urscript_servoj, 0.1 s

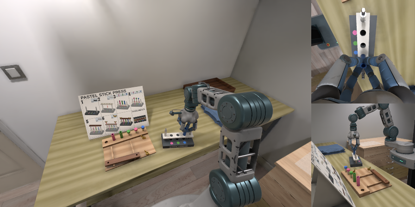R joints 74 -68 14 106 1 60 52, 466 -202 123, 0 -1 -100, 52 -86 1, 12, tips 0 -15 158, 16 0 157, 0 16 158, -15 0 157. Torso joints 539. Base. Camera 22 136 725, 75 -24 -61, -31 -95 0
servoj([1.3001, -1.1941, 0.2397, 1.8578, 0.0176, 1.0388, 0.9055])
rq_move(237)
set_thumb([0.000, -0.015, 0.158])
set_index([0.016, 0.000, 0.157])
set_middle([0.000, 0.016, 0.158])
set_ring([-0.015, 0.000, 0.157])
set_torso([0.539])
set_base([0.000, 0.000, 0.0000])

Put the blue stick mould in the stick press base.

servoj([1.2995, -1.1956, 0.2479, 1.8661, 0.0168, 1.0220, 0.9083])
rq_move(255)
set_thumb([0.000, -0.002, 0.151])
set_index([-0.001, 0.000, 0.148])
set_middle([0.000, -0.004, 0.147])
set_ring([0.002, 0.000, 0.148])
set_base([0.000, 0.000, 0.0002])
